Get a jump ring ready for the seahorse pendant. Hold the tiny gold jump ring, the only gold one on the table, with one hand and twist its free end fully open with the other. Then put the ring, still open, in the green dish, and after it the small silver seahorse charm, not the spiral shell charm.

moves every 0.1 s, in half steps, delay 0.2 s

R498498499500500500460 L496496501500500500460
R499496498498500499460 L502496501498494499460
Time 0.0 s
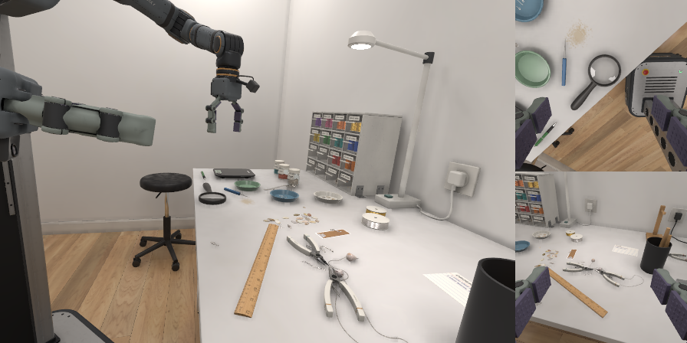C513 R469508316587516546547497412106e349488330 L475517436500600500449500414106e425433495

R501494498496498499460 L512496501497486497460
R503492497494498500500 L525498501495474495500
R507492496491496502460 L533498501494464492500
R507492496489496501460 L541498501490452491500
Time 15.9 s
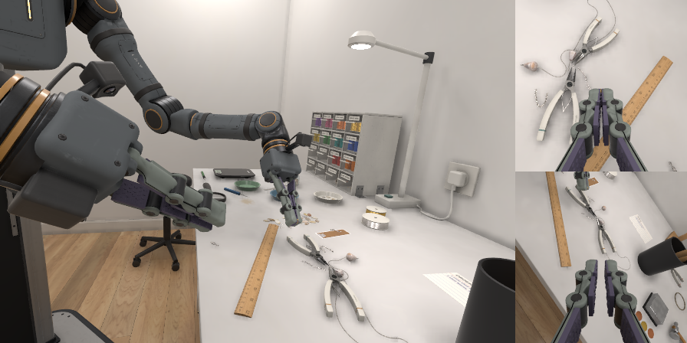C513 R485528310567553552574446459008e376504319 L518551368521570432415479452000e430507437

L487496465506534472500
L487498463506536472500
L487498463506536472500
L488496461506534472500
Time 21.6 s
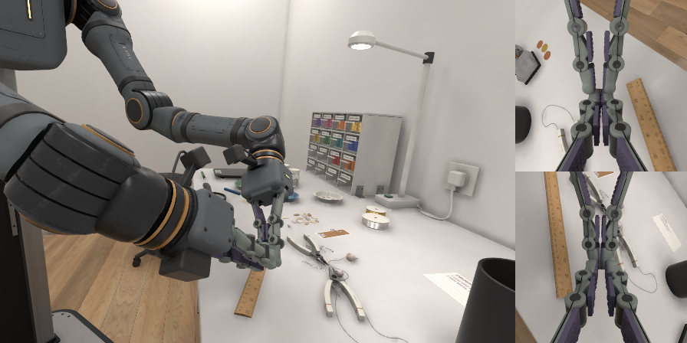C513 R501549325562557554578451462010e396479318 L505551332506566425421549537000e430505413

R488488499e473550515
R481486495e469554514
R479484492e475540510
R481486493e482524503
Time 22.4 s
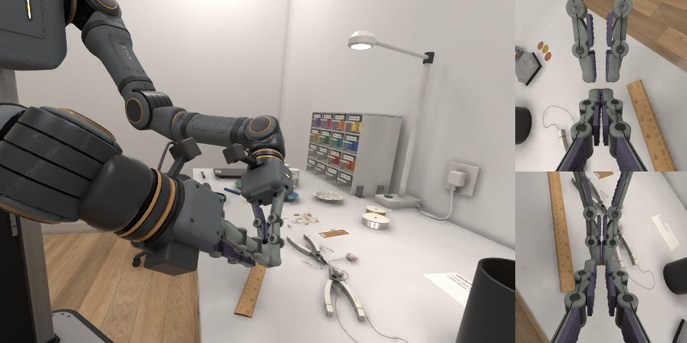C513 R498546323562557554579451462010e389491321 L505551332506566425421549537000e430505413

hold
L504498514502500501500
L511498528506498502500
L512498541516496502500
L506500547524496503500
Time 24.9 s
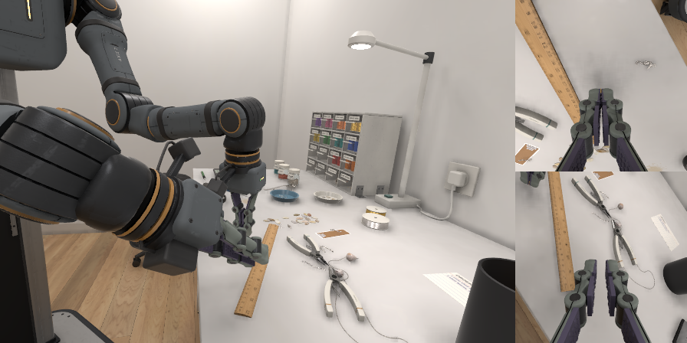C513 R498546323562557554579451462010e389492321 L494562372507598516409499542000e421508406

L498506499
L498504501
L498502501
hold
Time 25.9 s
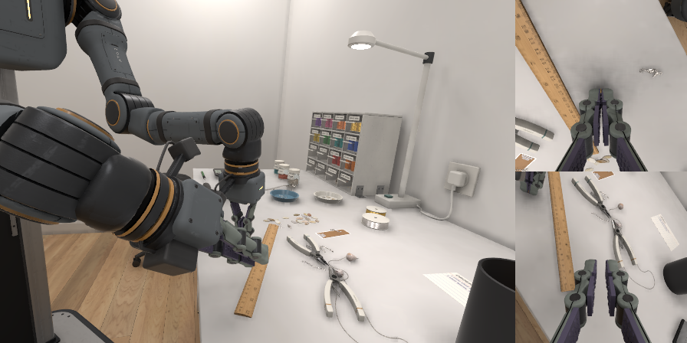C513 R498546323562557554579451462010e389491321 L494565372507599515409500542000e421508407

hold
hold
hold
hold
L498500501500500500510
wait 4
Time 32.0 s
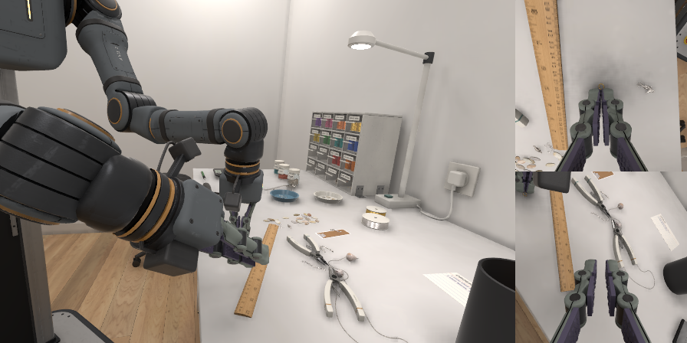C513 R498546323562557554579451462010e389492321 L492565372501599517400500508001e423507406

L499498504482508503500
L499498502486508504500
hold
hold
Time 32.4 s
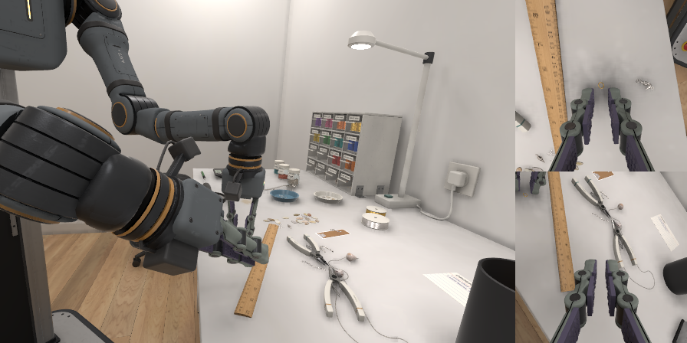C513 R498546323562557554579451462010e389492321 L493564372499600505401498514016e423509411

hold
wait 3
L498500499
hold
hold
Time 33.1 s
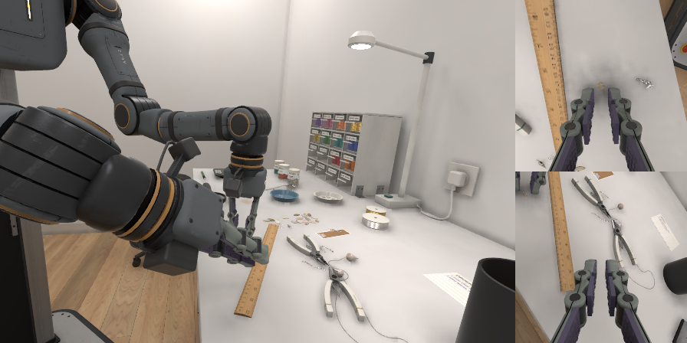C513 R498546323562557554579451462010e389492321 L493565372498600502401498516016e423509412

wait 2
L496500499
L496502499
L496504499
L498504501
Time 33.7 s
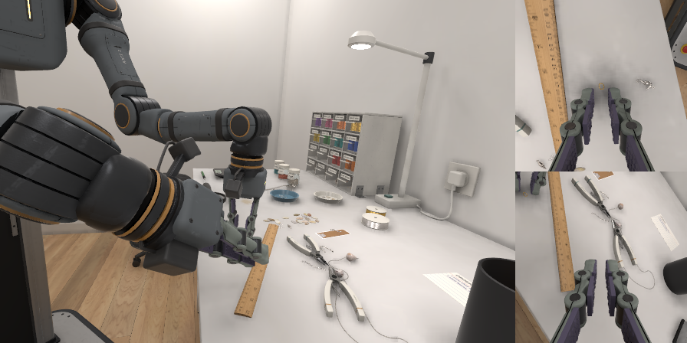C513 R498546323562557554579451462010e389492321 L493565372498600502401498516016e423509412

L498506501
L498508501
hold
hold
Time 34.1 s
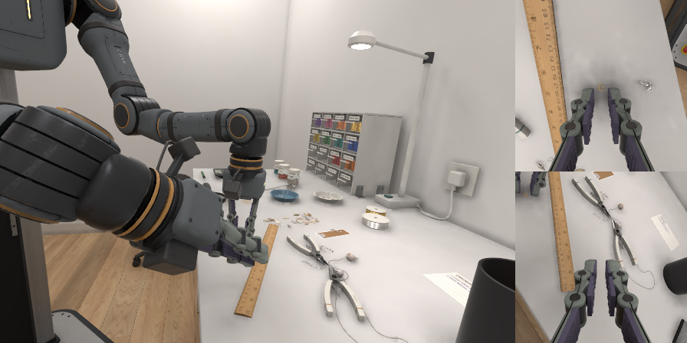C513 R498546323562557554579451462010e389491321 L493565372498600502401498516016e423509412

L498508501500500500484
hold
L496508501
L496508501501500502500
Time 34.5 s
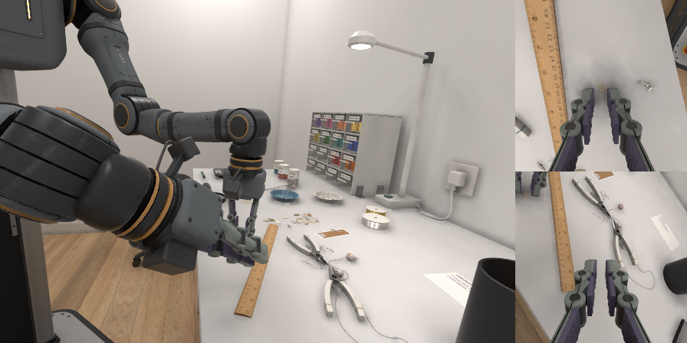C513 R498546323562557554579451462010e389491321 L493565372499600502401499516016e423509412

hold
hold
hold
hold
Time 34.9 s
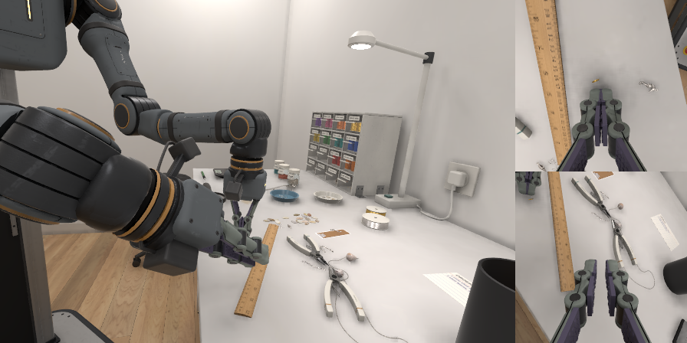C513 R498546323562557554579451462010e389491321 L493566372499600502401499516000e423509412

hold
hold
L493496502501500502516
L493488502501498502500
L496488501500490500500
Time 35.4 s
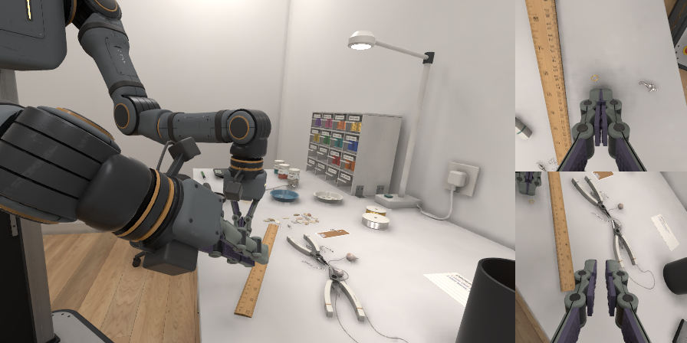C513 R498546323562557554579451462010e389491321 L493566372499600502401499516000e423509412

L499490498500482500500
L497496497500472500500
L497496495500466500500
L495498495501460498500
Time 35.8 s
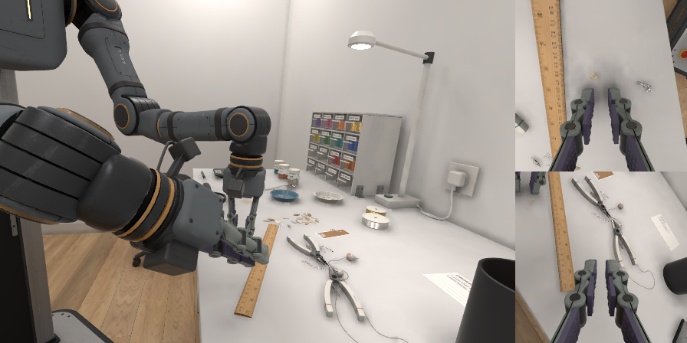C513 R498546323562557554579451462010e389492321 L493565372498600502400498509016e423509412

L497496495501458498500
L497496495500458500500
L497496495500458500500
L497498495500458500500
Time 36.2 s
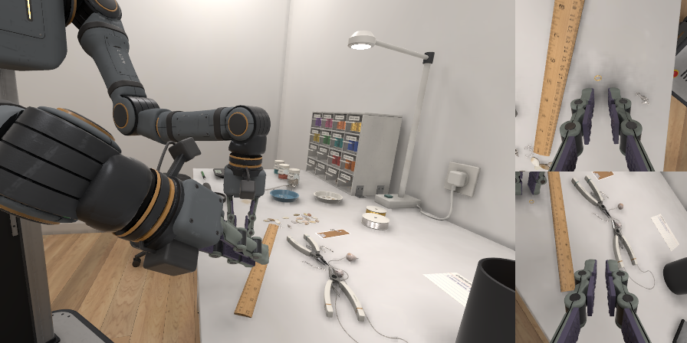C513 R498546323562557554579451462010e389492321 L492564371498600502401499483016e423509411

L496498493501456498500
L498498493501456498500
L497496495500458500500
L497496495500458500500
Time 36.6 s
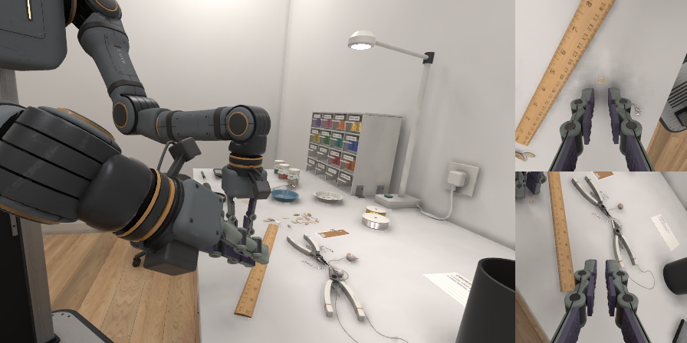C513 R498546323562557554579451462010e389492321 L492564370498600501408499460016e423509411

L497496495500458500500
L497498495501458498500
L497498495501458498500
L497498495500458500500
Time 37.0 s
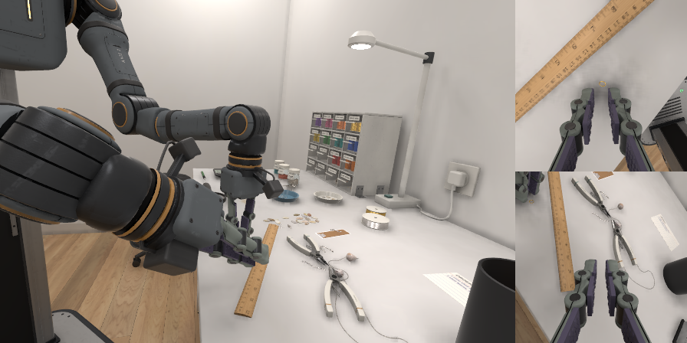C513 R498546323562557554579451462010e389492321 L492564368498600501425499434016e423508410

L497496495500458500500
L497496495500462500500
L497498495500466500500
L497500495500474500500
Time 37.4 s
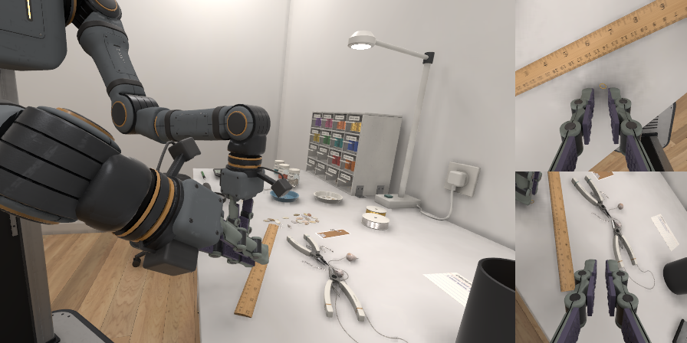C513 R498546323562557554579451462010e389492321 L492564368498600501445500416016e423508409

L497502497500482500500
L498502499501490498500
hold
hold
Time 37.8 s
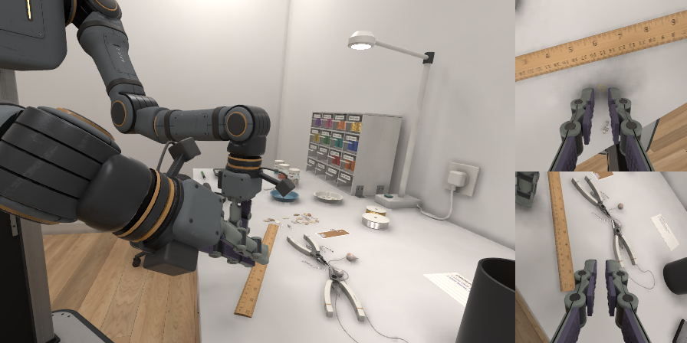C513 R498546323562557554579451462010e389492321 L492564367498600501459500409016e423508409

hold
L496498499500488500500
L496498499500476500500
L495498496500464500500
L495498496500460500500
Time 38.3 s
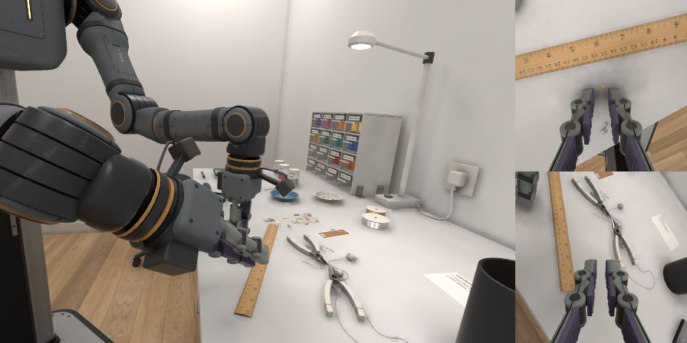C513 R498546323562557554579451462010e389492321 L492565367499600501462500407016e423508409

L495498496500458500500
L497498497500458500500
L497498497500462500500
L497498497500470500500
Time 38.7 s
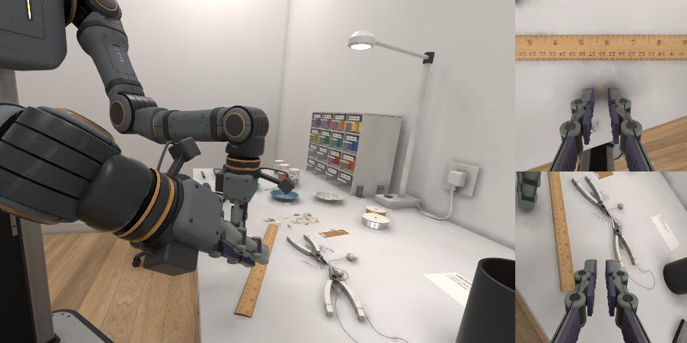C513 R498546323562557554579451462010e389492321 L491565366499600500486500401016e422508408

L496500499500482500500
L498502501
L498506501
L499506502
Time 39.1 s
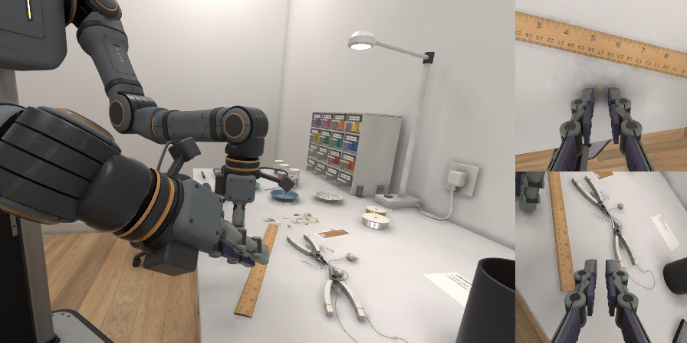C513 R498546323562557554579451462010e389492321 L491565365498600500506500400016e422508408

L498506501
L498508501
hold
hold
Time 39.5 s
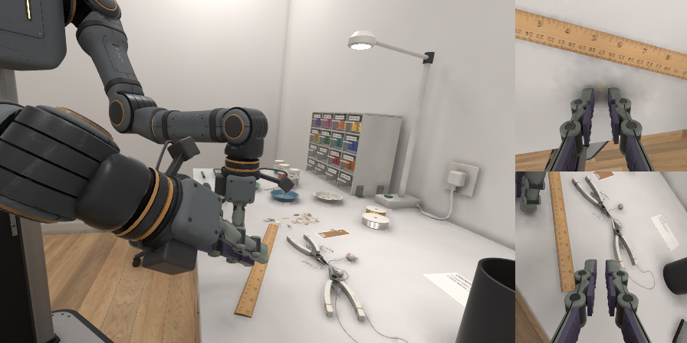C513 R498546323562557554579451462010e389491321 L491565365499600500507500400016e423508408

L499502502
L499498502
L499496502
hold
L498498501
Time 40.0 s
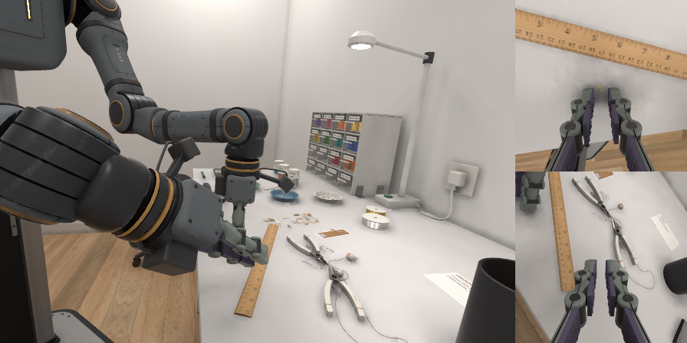C513 R498546323562557554579451462010e389491321 L491565365498600500507500400016e423508408

L498502499
L498504499
L498508499
hold
hold
